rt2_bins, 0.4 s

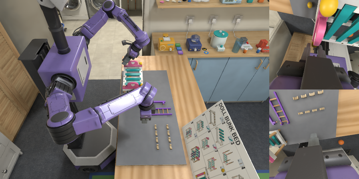R 480 -320 190, 0 0 -100, 0 -100 0, 0. L 364 152 204, -58 0 -82, 0 -100 1, 27. Base. Camera 434 -801 926, 0 69 -72, 100 -1 -1

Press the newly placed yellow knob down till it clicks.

0 128 128 128 128 128 128 255 128 129 133 128 126 128 252 128 128 128
